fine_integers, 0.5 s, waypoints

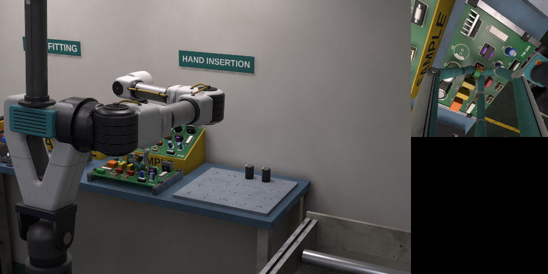R 583 80 857, -2 0 -100, -100 1 2, 7, tips 0 -16 197, 4 6 196, -3 6 197. Base. Camera -1134 -1052 1604, 85 43 -30, 46 -89 0
58265,7986,85715,21968,-22205,-198,713,0,-1573,19724,408,604,19646,-296,619,19725,0,0,0

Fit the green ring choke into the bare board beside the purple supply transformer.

58265,7986,84315,21979,-22172,-184,2755,0,1127,18747,-2075,-1142,18234,2294,-1315,18195,-11,48,-1
